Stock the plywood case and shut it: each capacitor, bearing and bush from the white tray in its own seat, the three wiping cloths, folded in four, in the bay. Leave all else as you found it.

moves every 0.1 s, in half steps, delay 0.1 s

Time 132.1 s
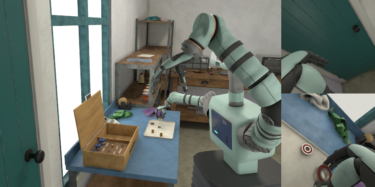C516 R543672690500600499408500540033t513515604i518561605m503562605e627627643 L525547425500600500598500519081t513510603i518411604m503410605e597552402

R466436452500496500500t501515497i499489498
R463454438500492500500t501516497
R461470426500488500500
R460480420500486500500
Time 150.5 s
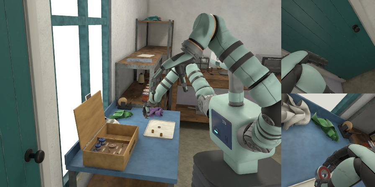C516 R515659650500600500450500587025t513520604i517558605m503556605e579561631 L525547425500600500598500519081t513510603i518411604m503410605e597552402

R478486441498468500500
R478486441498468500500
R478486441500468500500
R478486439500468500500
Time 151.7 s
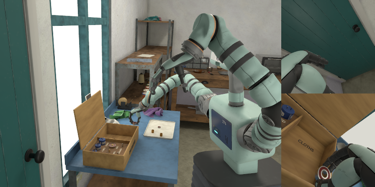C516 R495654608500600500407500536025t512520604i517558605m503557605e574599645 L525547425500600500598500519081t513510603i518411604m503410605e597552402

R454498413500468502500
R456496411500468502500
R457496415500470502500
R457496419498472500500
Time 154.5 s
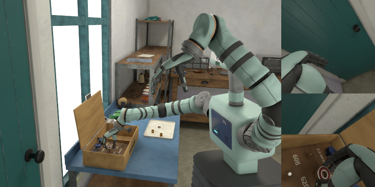C516 R464669556500600500404500473025t512520604i517558605m503557605e540634613 L525547424500600500598500519081t513510603i518411604m503410605e597552402

R502506500
R502504500
R502504500
R502504500
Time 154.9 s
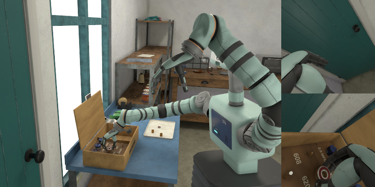C516 R464671556500600500404500473025t512520604i517558605m503557605e540634613 L525547424500600500598500519081t513510603i518411604m503410605e597552402

R502504502
R502504502
R502506502
R502506500
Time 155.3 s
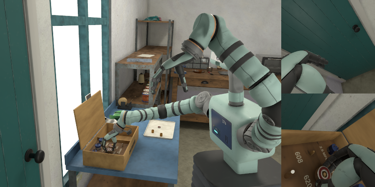C516 R464673556500600500404500473025t512520604i517558605m503557605e541635613 L525547424500600500598500519081t513510603i518411604m503410605e597552402

R502504500
R502502502
R502500502
hold
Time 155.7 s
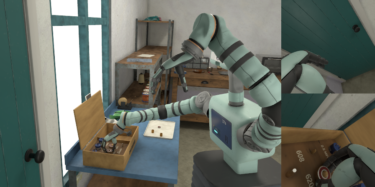C516 R464674556500600500404500473025t512520604i517558605m503557605e541636613 L526547424500600500598500519081t513510603i518411604m503410605e597552402

hold
Rt501513497i500491498m501496499
Rt500505499i500496499m500499500
Rt500499500i500501500m500501500
Rt500499500
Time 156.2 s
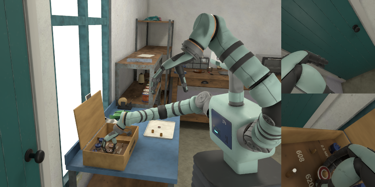C516 R464674556500600500404500473027t512519604i518558605m503557605e541636613 L525547424500600500598500519081t513510603i518411604m503410605e597552402

Rt500498500i500502500m500502500
Rt500498500i500502500m500502500
Rt500497500i500503500m500503500
Rt500497500i500503500
Rt500497500i500503500
Rt500497500i499503500
hold
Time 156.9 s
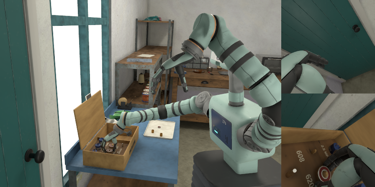C516 R464674556500600500404500473035t512514604i517563605m503561605e541636613 L525547424500600500598500519081t513510603i518411604m503410605e597552402

Rt501498500
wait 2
R502476502
R507454505i501500500
R517436513t500502500i501499500m500501500
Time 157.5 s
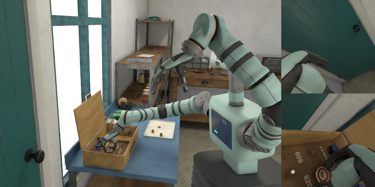C516 R464669556500600500404500473036t513513604i517564605m503561605e541634614 L525547424500600500598500519081t513510603i518411604m503410605e597552402

R527426523
R539436541500504500500
R548454556500510498500m501501500
R552476567500516498500t500501500
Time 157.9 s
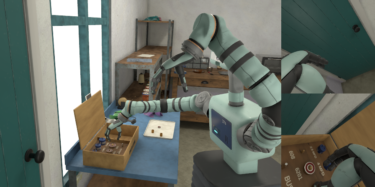C516 R472657565500600500403500476035t513515604i518563605m503562605e545626624 L525547424500600500598500519081t513510603i518411604m503410605e597552402

R552490575500520500500
R552494579500522500500
R552496579500522498500e561468549
R554496579502522498500
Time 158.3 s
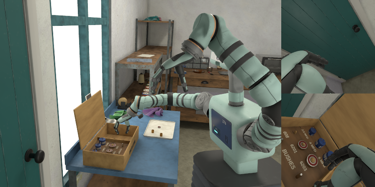C516 R483655581499600500400499492035t513516604i518563605m504563605e559619636 L525547425500600500598500519081t513510603i518411604m503410605e597552402

R554498579502524500500
R553498581500524500500
R553496581500522498500
R552496575500522498500e565426518
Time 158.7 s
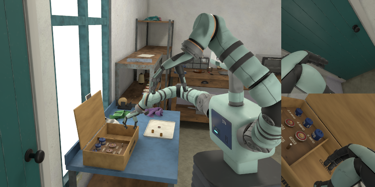C516 R494655599500600500400500509035t513516604i518563605m504563605e574602645 L525547425500600500598500519081t513510603i518411604m503410605e597552402

R551496571502522498500e567480517 Le498502500
R553498573502520500500e575532520 Le500502500
R554498579500522500500e579554519
R555500583502524500500
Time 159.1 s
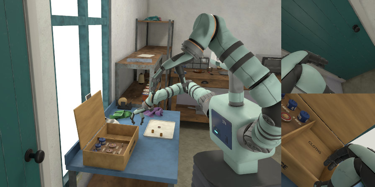C516 R504655615499600499403500525035t513516604i518563605m504563605e591606649 L525547424500600500598500519081t513510603i518411604m503410605e597552402

R557504582502522500500
R558510578502520498500
R556514577502520498500
R556516575502520500500
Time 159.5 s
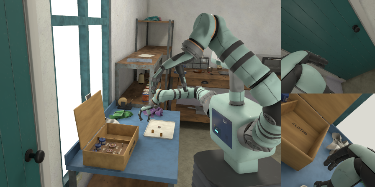C516 R516657633500600499408500539035t513516604i518563605m504563605e608614649 L525547425500600500598500519081t513510603i518411604m503410605e597552402

R556516575502520500500
R558516576502520498500
R558516576500520500500
R555516573500520500500
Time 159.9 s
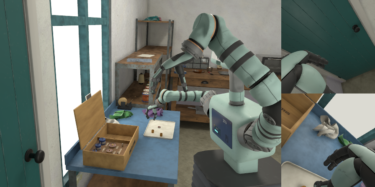C516 R528661650500600499415500553035t513516604i518563605m504563605e622620646 L525547425500600500598500519081t513510603i518411604m503410605e597552402

R553516571502518500500
R547528564502516500500
R541542555502512500500
R532552538
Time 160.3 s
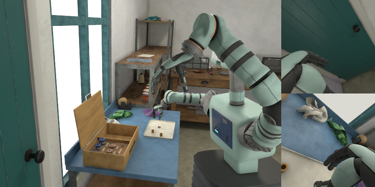C516 R538668664500600500422500562035t513516604i518563605m504563605e630624642 L525547425500600500598500519081t513510603i518411604m503410605e597552402

R522554526500502500500
R513546516
R510534508
R507516505
